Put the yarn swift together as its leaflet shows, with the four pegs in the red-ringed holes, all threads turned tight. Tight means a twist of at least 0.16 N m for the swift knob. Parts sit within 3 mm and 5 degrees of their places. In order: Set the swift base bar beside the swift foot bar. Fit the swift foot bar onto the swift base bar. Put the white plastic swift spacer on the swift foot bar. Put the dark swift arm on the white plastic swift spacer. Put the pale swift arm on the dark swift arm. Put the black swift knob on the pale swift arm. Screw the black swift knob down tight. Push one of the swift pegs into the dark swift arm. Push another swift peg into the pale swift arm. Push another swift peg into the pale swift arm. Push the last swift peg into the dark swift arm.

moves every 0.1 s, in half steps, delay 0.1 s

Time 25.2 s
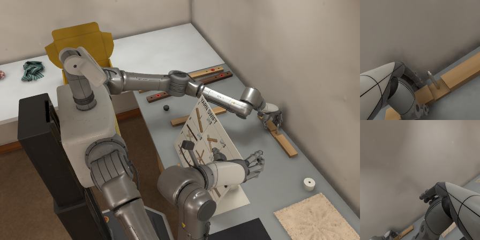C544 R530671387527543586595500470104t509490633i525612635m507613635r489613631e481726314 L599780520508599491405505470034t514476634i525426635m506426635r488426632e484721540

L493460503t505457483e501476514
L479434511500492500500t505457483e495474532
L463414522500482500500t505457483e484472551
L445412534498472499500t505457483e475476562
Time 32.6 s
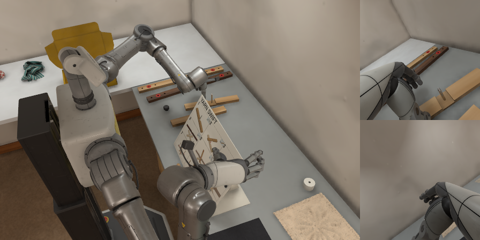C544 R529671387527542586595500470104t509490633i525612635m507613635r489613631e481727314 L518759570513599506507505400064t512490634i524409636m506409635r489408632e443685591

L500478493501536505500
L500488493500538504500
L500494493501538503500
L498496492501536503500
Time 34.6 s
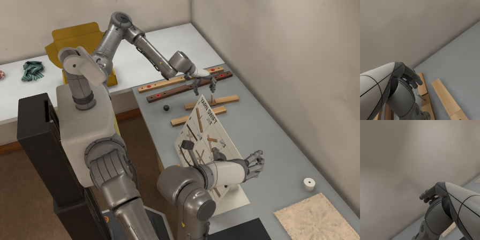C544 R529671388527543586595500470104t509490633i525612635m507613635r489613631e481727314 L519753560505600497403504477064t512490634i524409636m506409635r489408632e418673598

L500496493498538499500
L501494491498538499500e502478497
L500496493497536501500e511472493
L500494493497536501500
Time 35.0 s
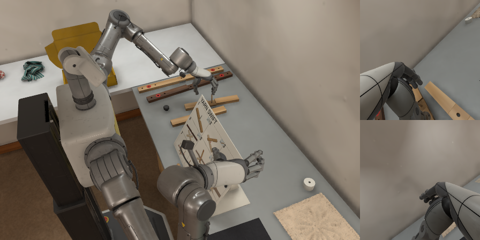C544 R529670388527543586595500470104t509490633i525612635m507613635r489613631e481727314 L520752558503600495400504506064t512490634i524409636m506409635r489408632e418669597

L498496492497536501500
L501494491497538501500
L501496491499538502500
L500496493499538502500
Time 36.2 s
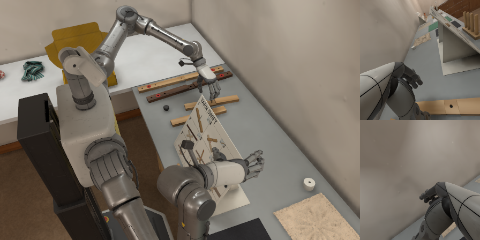C544 R529671388527543586595500470104t509490633i525612635m507613635r489613631e481727314 L521751553496600491438505578064t512490634i524409636m506409635r489408632e431669594

L500528493499538502500
L500544493497536501500e549540488
L500562493497530501500
L499580495499522502500
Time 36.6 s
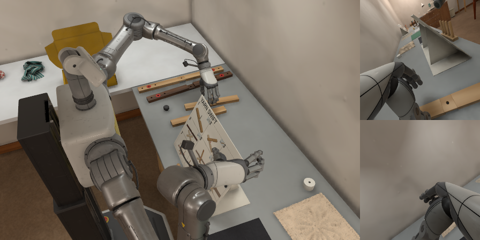C544 R529670388527543586595500470104t509490633i525612635m507613635r489613631e481727314 L521759551493599491461506592064t512490634i524409636m506409635r489408632e440677592

L498580496500514500500
L498560499
L497534501
hold
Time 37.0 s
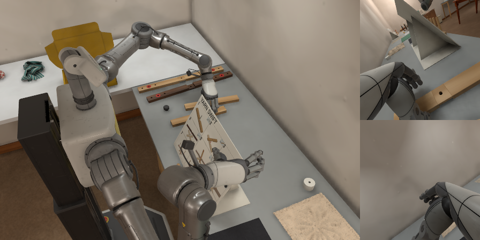C544 R530671388527543586595500470104t509490633i525612635m507613635r489613631e481727314 L521774550492599491469506595064t512490634i524409636m506409635r489408632e444687591

L498502499
hold
hold
L497510501502500501500t501496501i501502500m500503500r500503500e509502496
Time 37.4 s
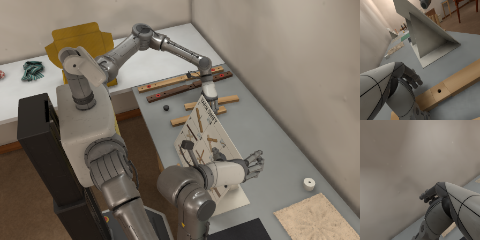C544 R529671388527543586595500470104t509490633i525612635m507613635r489613631e481727314 L521775550492599491469506595064t512490634i524409636m506409635r489408632e444687591

L497522501t501495501i501504500m500505500r500505500e513508494
L498524499t501495500
L497520501t501496500i500505500m500505500r500505500
L497510501t501496500i500505500m501505500r500505500
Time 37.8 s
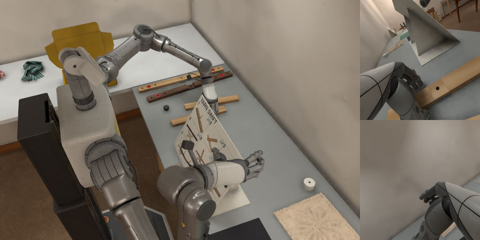C544 R530671388527543586595500470104t509490633i525612635m507613635r489613631e481727314 L521779550491599492469505595055t513484634i525413636m506413635r489412632e445689590

Lt501496500i500505500m501505500r500505500
Li500506500m500505500r500506500
Lt501496500i500506500m500505500r500506500
Lt501496500i500506500m500505500r500506500
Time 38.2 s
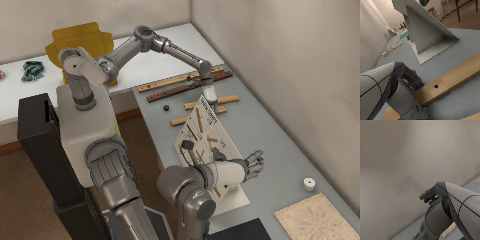C544 R529671388527543586595500470104t509490633i525612635m507613635r489613631e481727314 L521780550492599492469505595044t514480634i525420636m507420635r489420632e445689590

Lt501496500i500506500m500505500r500506500
Lt501496500i500507500m500505500r500506500
Lt500499500i500502500m500501500r500506500
Lt501482496i499509497m500503498r500503499
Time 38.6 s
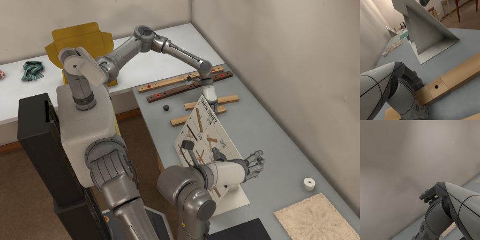C544 R529671388527543586595500470104t509490633i525612635m507613635r489613631e481727314 L521780550492599492469505595037t514479634i525426636m507425636r489426632e446689590

Lt504465489i498517494m500507497r500506498
Lt505455482i497523491m499511496r500507498
L498496499t505457483r500507498
L498494499t505457483i497525491m499513496
L497490501t505457483
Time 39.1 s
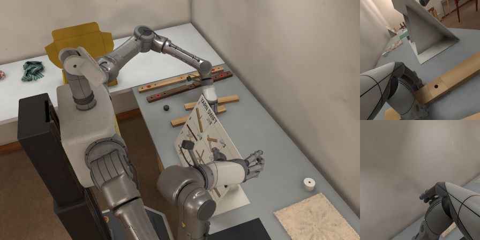C544 R530671388527543586595500470104t509490633i525612635m507613635r489613631e481727314 L521780550492599492469505595034t514476634i524426635m506426635r489426632e445689590

L497478501t505457483i498526491
L500460500t505457482m500512496
L499430502500498500500t505457482e491460504
L497404505499494502500t504457482e483444506
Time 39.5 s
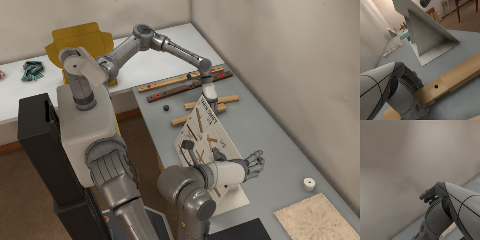C544 R530671388527543586595500470104t509490633i525612635m507613635r489613631e481727314 L521774550492599492469505595034t514476634i524426635m506426635r489426632e444684591

L500392512499486502500t504457483e472444509
L502398520500476500500t504457483e464444509
L502412527500468500500t504457483e463446508
L503428530500464500500t504457482
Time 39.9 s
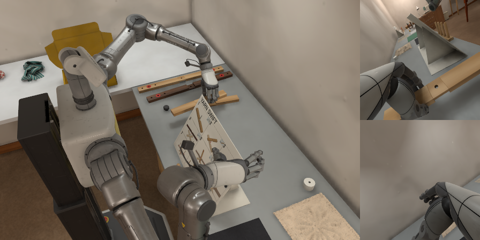C544 R529671388527542586595500470104t509490633i525612635m507613635r489613631e481727314 L522752553493599492456505590034t514476634i524426635m506426635r489426632e435671593

L503440530500462500500t504457482
L503448530500462500500t504457482
L503458530498462499500t504457482
L504466533498462499500t504457483
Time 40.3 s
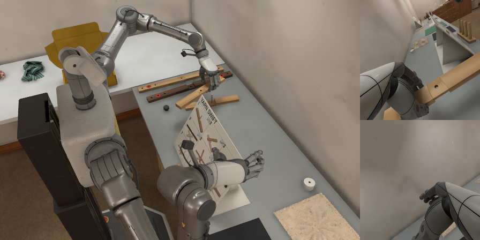C544 R529671388527543586595500470104t509490633i525612635m507613635r489613631e481727314 L523740560496599490433505574034t514476634i524426635m506426635r489426632e427664594

L504474533500462500500t503457483
L503482530500462500500t503457483e480474498
L503494530500462500500t503457482e483476497
L502502532500462500500t503457482e485482498
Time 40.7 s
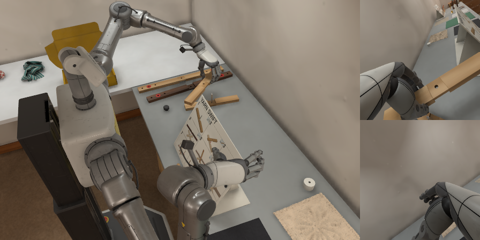C544 R529671388527543586595500470104t509490633i525612635m507613635r489613631e481727314 L524736566499599488415505552034t514476634i524426635m506426635r489426632e422659594

L502512532498462499500t503457482i498525491e492486498
L504520533498460499500t503457482e498488496
L502532532500460500500t503457482
L503538530500462500500t503457482
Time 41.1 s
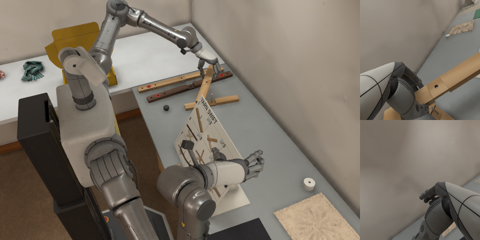C544 R529671388527543586595500470104t509490633i525612635m507613635r489613631e481727314 L526740574502599487403505525034t514476634i524426635m506426635r489426632e420656594

L503542530498462499500t503457482
L503546530497462498500t503457482
L501552529498462499500t502457482
L501554529498464499500t502457482
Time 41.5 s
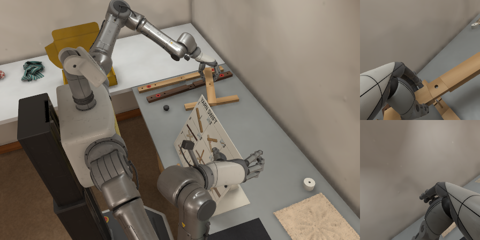C544 R530671388527543586595500470104t509490633i525612635m507613635r489613631e481727314 L527749580505599487400505496034t514476634i524426635m506426635r489426632e420662595

L501550522499476497500t502457482
L499542509499488497500t502457482
L499524502t502457482
Lt502457482
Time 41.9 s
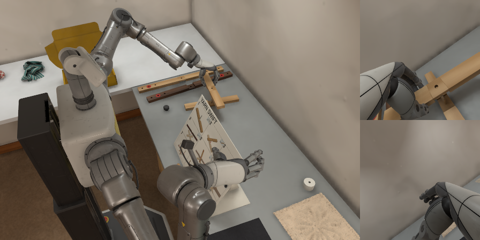C544 R529670388527543586595500470104t509490633i525612635m507613635r489613631e481727314 L527759583507599487402505481034t514476634i524426635m506426635r489426632e420671597

Lt502457482
Lt502457482
L497498501t502457482
L497502501500502500500t501457482
L498508499500504500500t501457482
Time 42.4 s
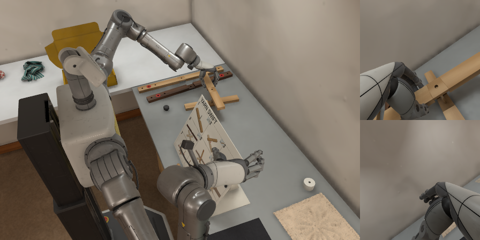C544 R529671388527543586595500470104t509490633i525612635m507613635r489613631e481727314 L527760584508599487402505481034t514476634i524426635m506426635r489426632e420672597

L498510499502504501500t501457482
L498510499502504501500t501457482
L498510499t501457482
L498510499t501457482
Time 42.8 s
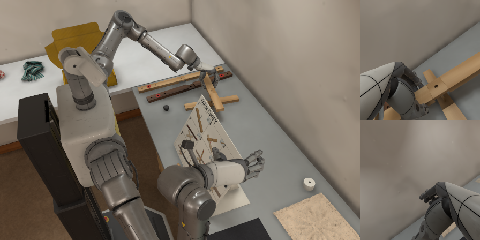C544 R530671388527543586595500470104t509490633i525612635m507613635r489613631e481727314 L527762584507599488401505484034t514476634i524426635m506426635r489426632e421673597

L498508499t501457482
L498508499t501457482
L498508499t501457482
L498508499t501457482
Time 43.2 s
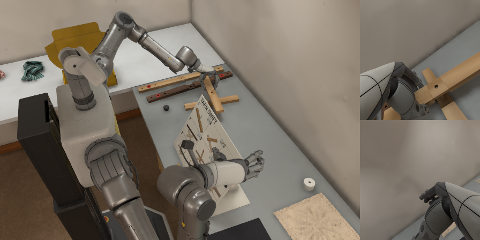C544 R529670388527543586595500470104t509490633i525612635m507613635r489613631e481727314 L528764584507599488401505484034t514476634i524426635m506426635r489426632e421674597

L498506499t500457482
Lt500457482
Lt500457483
L497496501t500457483
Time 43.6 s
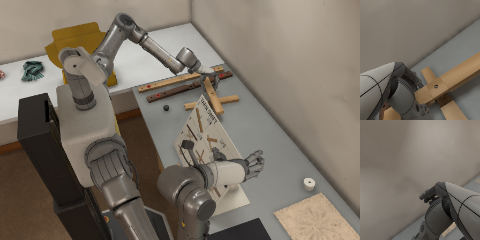C544 R529671388527543586595500470104t509490633i525612635m507613635r489613631e481727314 L528766583507599488401505484034t514476634i524426635m506426635r489426632e422676597

L497500501t500457483
L498518499t500457482
L498538499t500457483
L497546501t500457483
L498546499500502500500t500457483
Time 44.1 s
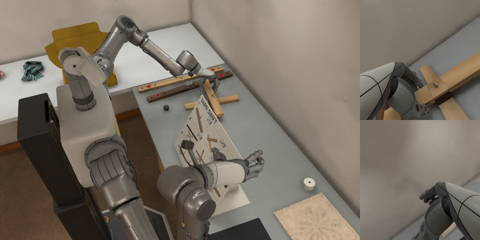C544 R530671388527543586595500470104t509490633i525612635m507613635r489613631e481727314 L528773583506599488401504484034t514476634i524426635m506426635r489426632e423681598

L498528499t499457483
L499508495503500499500t499457483i499525492
L499498495504500500500t499457483
L499500495504500500500t499457483
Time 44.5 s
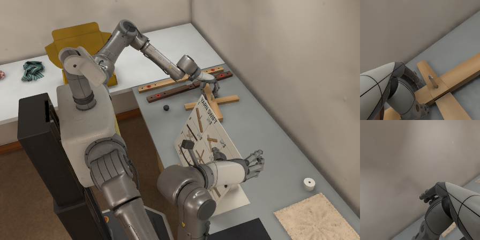C544 R529670388527543586595500470104t509490633i525612635m507613635r489613631e481727314 L528777583506599490401504485034t514476634i526426636m506426635r489426632e423685598

Lt499457483i496524492
L498502499t499457482m500512496
L498502503t499457483
L496500507t499457482
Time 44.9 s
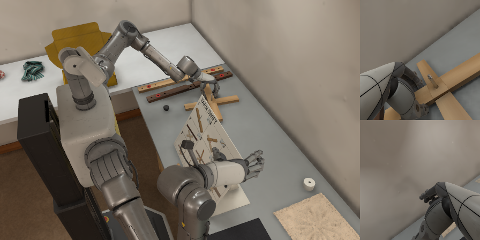C544 R529670388527543586595500470104t509490633i525612635m507613635r489613631e481727314 L528778583506599491401505485034t514476634i525426636m507426635r489426632e424685598

L496500507t499457482
L497500505t499457482
L497500501t499457482
L499500497t499457482
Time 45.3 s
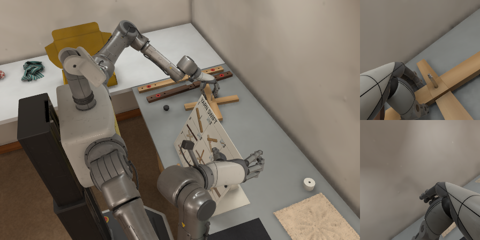C544 R529671388527543586595500470104t509490633i525612635m507613635r489613631e481727314 L528778584506599490401504485034t514476634i525426636m507426635r489426632e423685598

L502500497t499457482
Lt499457482
L502500497t499457482
Lt499457483
L497500498t499457483
L494500499t499457483
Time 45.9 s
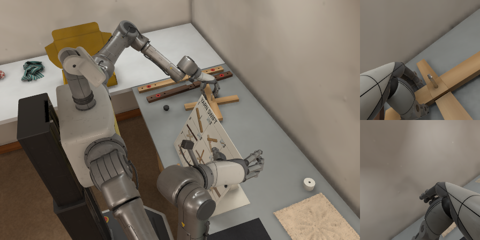C544 R529670388527543586595500470104t509490633i525612635m507613635r489613631e481727314 L528778584506599491401505485034t514476634i525426636m507426635r489426632e424686598

L492500498t499457482
Lt498457482m500511496
Lt498457482
L500498500t498457482
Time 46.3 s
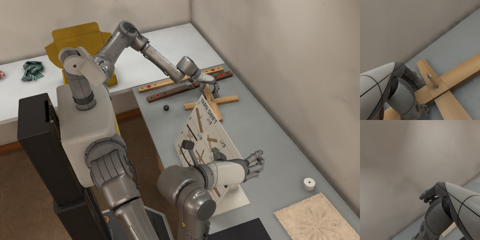C544 R530671388527543586595500470104t509490633i525612635m507613635r489613631e481727314 L527778583506599491401504485034t514476634i525426636m507426635r489426632e423686598

L500500500498500499500t498458482
L501500503497500498500t498457482
Lt498457483
Lt498457483
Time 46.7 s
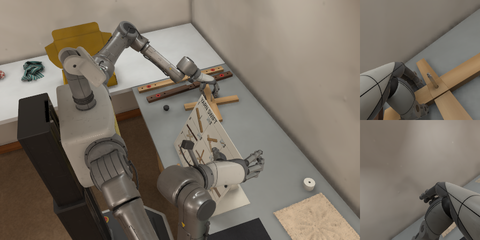C544 R529670388527543586595500470104t509490633i525612635m507613635r489613631e481727314 L528779584507599489401505485034t514476634i525426636m507426635r489426632e423687598

L498498499t498457483
Lt498457483
Lt498457483
Lt498457483
Lt498457483
L497500498t498457483
Lt498457483
L498498499t498457483
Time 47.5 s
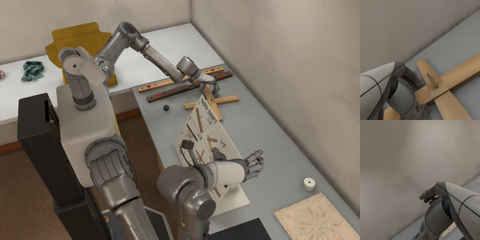C544 R529671388527543586595500470104t509490633i525612635m507613635r489613631e481727314 L527779584507599489401505485034t514476634i525426636m507426635r489426632e423687598

Lt498457483
Lt498457483
L498500499t497477494i499513497m500506499r500504499
L498504499497500501500t500499500i500501500m500501500r500501500
L498506499496500500500t500501500i500499500m500499500r500499500
hold
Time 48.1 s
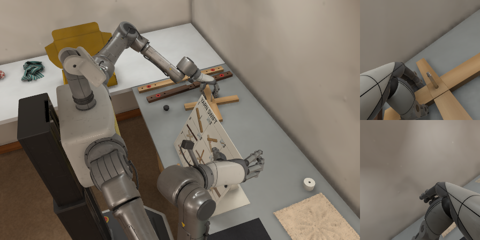C544 R529670388527543586595500470104t509490633i525612635m507613635r489613631e481727314 L528780584506599488401505485037t514478634i525425636m507425635r489426632e423687598

Li500499500m500499500r500498500
Lt500500499i500499500m500499500
L498490499t500503500i500495500m500495500r500495500
L498474499t499506500i500493500m500492500r500493500
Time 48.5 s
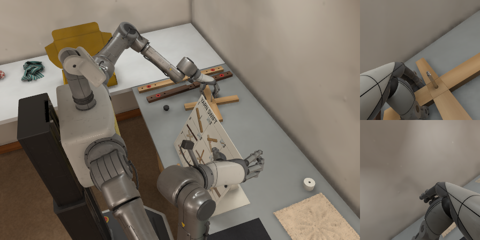C544 R529671388527543586595500470104t509490633i525612635m507613635r489613631e481727314 L528780583507599487401505485041t514480634i525422636m507423635r489423632e423687598

L498444499t499507500i500491499m500490500r500491500
L498414499t499507500i500491499m500489500r500490500e498424496
L498394499t499508500i500490500m500489500r500490499
L498386499t499509500i500490500m499489500r500489499
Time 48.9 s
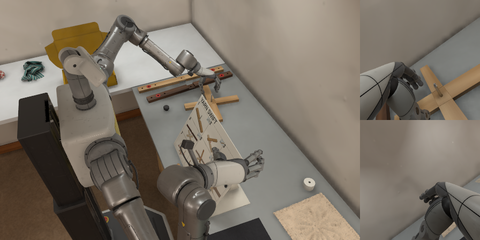C544 R529670388527543586595500470104t509490633i525612635m507613635r489613631e481727314 L528766583507599487401505485060t512487634i525412635m507411635r489412632e422678598

L503388490500498500500m499494500
L516392477501496498500m500498500r500496500
L532406458501490494500
L547428437501484491500
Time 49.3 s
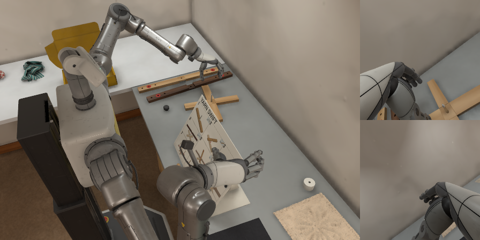C544 R529670388527543586595500470104t509490633i525612635m507613635r489613631e481727314 L532741579510599488402508481075t511495634i525404635m507403635r489403631e419662595

L558448423502480489500e553504490
L565460415501478487500e570506484
L566464413502478485500e577514481
L564466412502478485500e582516477
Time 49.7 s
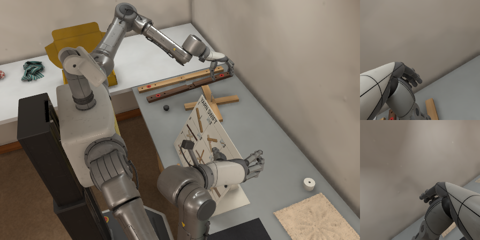C544 R530671388527543586595500470104t509490633i525612635m507613635r489613631e481727314 L546732562521597492408517466075t511495634i525404635m507403635r489403631e432663592

L563466414501478487500
L565466415501480487500
L565466415502480485500
L565466415502478485500e595504443
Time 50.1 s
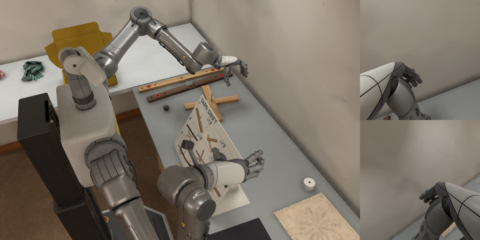C544 R530671388527543586595500470104t509490633i525612635m507613635r489613631e481727314 L560724543531595496416526452075t511495634i525404635m507403635r489403631e451666584

L562466416501478487500e598500430
L561466418503478488500e591498426
L551472430503482488500e576500431
L537478450502486489500
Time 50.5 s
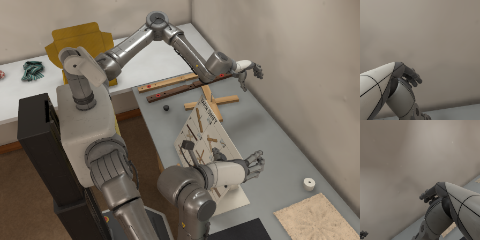C544 R530671387527543586595500470104t509490633i525612635m507613635r489613631e481726314 L574718526540592503428533440075t511495634i525404635m507403635r489403631e470665570

L518488474
L505494491
hold
hold
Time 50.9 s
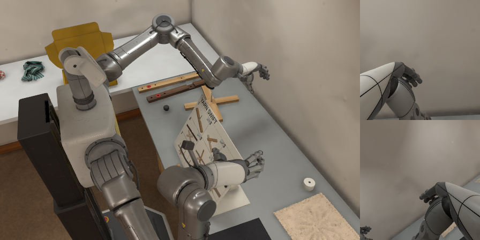C544 R529671388527543586595500470104t509490633i525612635m507613635r489613631e481726314 L577716523542591504430535437075t511495634i525404635m507403635r489403631e473665566

hold
hold
hold
L495498504
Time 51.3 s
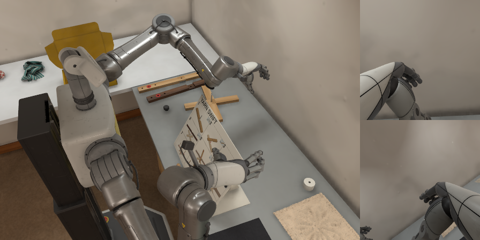C544 R530671387527542586595500470104t509490633i525612635m507613635r489613631e481727314 L577716523542591505430535438075t511495634i525404635m507403635r489403631e474665566

hold
hold
hold
B500500499
B504498491
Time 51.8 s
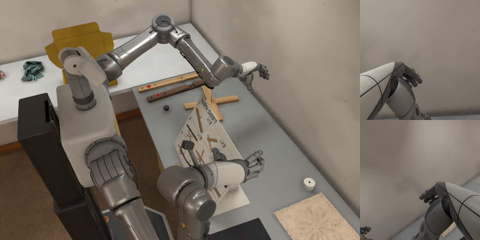C544 R530671387527543586595500470104t509490633i525612635m507613635r489613631e481727314 L577716523542591504430535438075t511495634i525404635m507403635r489403631e473665566

B510495477
B516491461
B522487448
L502500496 B526484438
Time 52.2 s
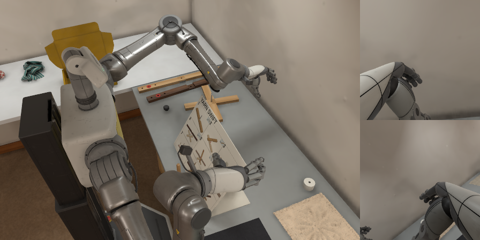C544 R530670376534543584593500462104t509490633i525612635m507613635r489613631e474727304 L588716507542591501425535444075t511495634i525404635m507403635r489403631e493666556

B529483431
B529483430
B528484433
B524486440
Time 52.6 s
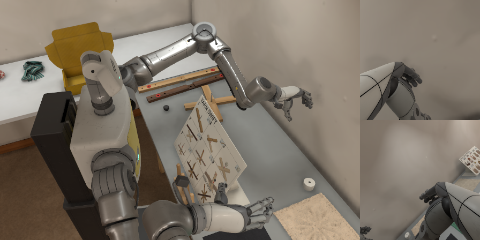C544 R528671347550542575583500444104t509490633i525612635m507613635r489613631e459727289 L612717464541591493415535460075t511495634i525404635m507403635r489403631e528665531

B520488452
B514492466
B507496483
hold
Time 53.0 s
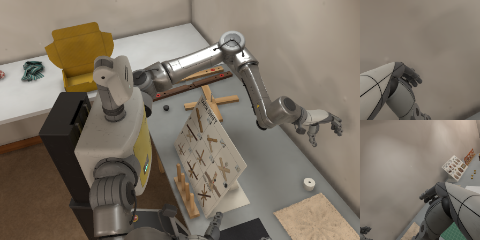C544 R524671329559542568575500434104t509490633i525612635m507613635r489613631e449726282 L622717434540591488411535471075t511495634i525404635m507403635r489403631e544665516

hold
hold
hold
R500500498 L496516498500496502500
